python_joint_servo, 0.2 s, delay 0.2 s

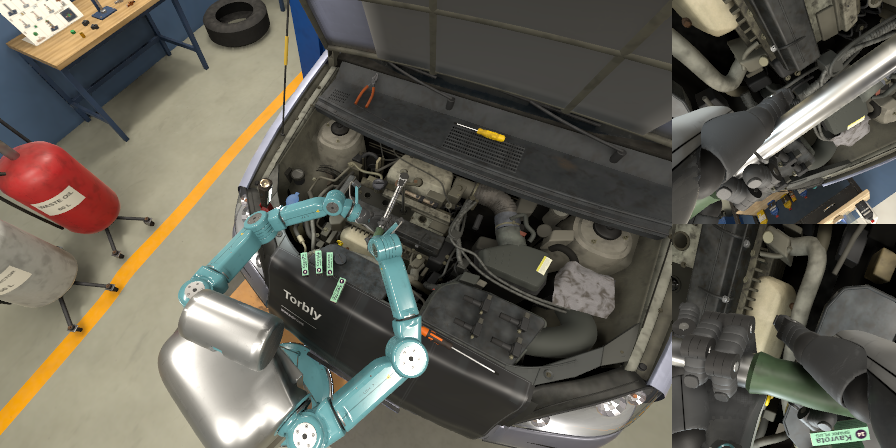R joints 106 16 -72 75 -88 80 -21, 618 34 1038, 22 89 -40, 0 -41 -91, 0, tips 64 96 80, 21 46 86, 4 38 72. L joints 89 20 -58 71 -82 47 -29, 698 -39 1087, 40 -87 28, -8 27 96, 0, tips 65 -97 78, 21 -37 66, 4 -39 59. Torso joints 205. Base. Camera 247 -279 2006, 30 37 -88, 70 -71 -7
right.servo_j([1.842, 0.280, -1.260, 1.302, -1.529, 1.390, -0.360])
right.gripper.move(0.000)
right.move_thumb(0.064, 0.096, 0.080)
right.move_index(0.021, 0.046, 0.086)
right.move_middle(0.004, 0.038, 0.072)
left.servo_j([1.550, 0.346, -1.005, 1.241, -1.428, 0.823, -0.498])
left.gripper.move(0.000)
left.move_thumb(0.065, -0.097, 0.078)
left.move_index(0.021, -0.037, 0.066)
left.move_middle(0.004, -0.039, 0.059)
torso.move(0.205)
base.move(0.000, 0.000, 0.000)

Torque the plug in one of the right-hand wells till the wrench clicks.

right.servo_j([1.854, 0.242, -1.278, 1.301, -1.557, 1.373, -0.267])
right.move_thumb(0.060, 0.098, 0.079)
right.move_index(0.022, 0.044, 0.078)
right.move_middle(0.005, 0.040, 0.064)
left.servo_j([1.554, 0.369, -0.981, 1.221, -1.371, 0.899, -0.579])
left.move_thumb(0.064, -0.096, 0.080)
left.move_index(0.022, -0.038, 0.060)
left.move_middle(0.005, -0.041, 0.054)
